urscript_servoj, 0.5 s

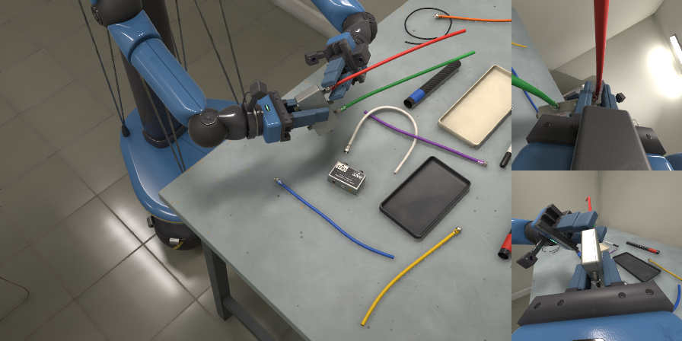R joints 14 2 78 90 -67 74, 562 -128 173, 60 80 -7, 80 -59 12, 24. L joints -15 18 57 109 -63 -59, 575 -107 224, 29 -94 17, -61 -5 79, 21. Torso joints 775. Base. Camera 876 -720 932, -35 44 -83, 79 61 -1
servoj([0.2524, 0.0426, 1.3610, 1.5666, -1.1729, 1.2961]) # right
rq_move(190) # right
servoj([-0.2539, 0.3162, 0.9926, 1.9056, -1.1007, -1.0358]) # left
rq_move(197) # left
set_torso([0.775])
set_base([0.000, 0.000, 0.0000])

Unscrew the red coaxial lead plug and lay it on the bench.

servoj([0.2528, 0.0430, 1.3597, 1.5701, -1.1743, 1.2938]) # right
rq_move(253) # right
servoj([-0.2440, 0.4150, 0.7703, 2.0067, -1.2648, -1.2501]) # left
set_base([0.000, 0.000, 0.0002])
